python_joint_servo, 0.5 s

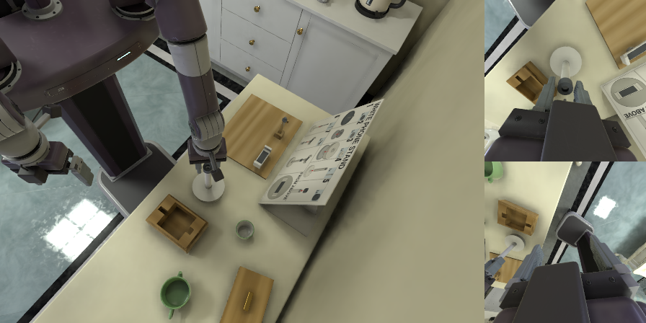R joints 6 9 28 131 1 12 39, 300 -214 1094, 1 0 -100, -71 -70 -1, 94. L joints -16 43 34 80 0 23 158, 451 75 968, -1 0 -100, 61 79 -1, 39. Torso joints 887. Base. Camera 715 -154 1694, -25 38 -89, 72 69 9
right.servo_j([0.105, 0.152, 0.481, 2.294, 0.011, 0.206, 0.674])
right.gripper.move(0.094)
left.servo_j([-0.283, 0.748, 0.599, 1.396, 0.007, 0.405, 2.765])
left.gripper.move(0.039)
torso.move(0.887)
base.move(0.000, 0.000, 0.000)

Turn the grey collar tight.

right.servo_j([0.105, 0.153, 0.481, 2.293, 0.012, 0.207, 0.674])
left.servo_j([-0.285, 0.754, 0.602, 1.393, -0.003, 0.393, 2.768])
left.gripper.move(0.000)
